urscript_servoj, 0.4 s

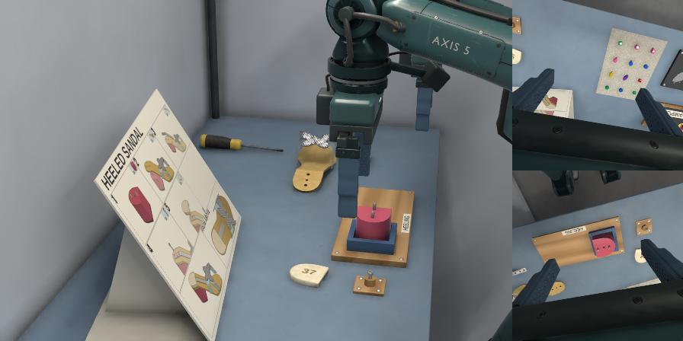R joints 110 10 -78 110 -66 98 -76, 287 28 263, 0 0 -100, 0 100 0, 110. L joints 2 113 16 100 116 -102 16, 349 450 307, 0 0 -100, 0 100 0, 110. Torso joints 380. Base. Camera 252 1291 683, 23 -89 -39, -97 -24 -2
servoj([1.9155, 0.1788, -1.3533, 1.9217, -1.1529, 1.7025, -1.3334]) # right
rq_move(0) # right
servoj([0.0417, 1.9706, 0.2759, 1.7502, 2.0326, -1.7889, 0.2793]) # left
rq_move(0) # left
set_torso([0.380])
set_base([0.000, 0.000, 0.0000])

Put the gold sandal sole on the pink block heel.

servoj([1.9097, 0.1996, -1.3718, 1.9276, -1.1626, 1.7049, -1.3112]) # right
rq_move(74) # right
servoj([0.0406, 1.9719, 0.2766, 1.7504, 2.0334, -1.7882, 0.2799]) # left
set_base([0.000, 0.000, 0.0002])
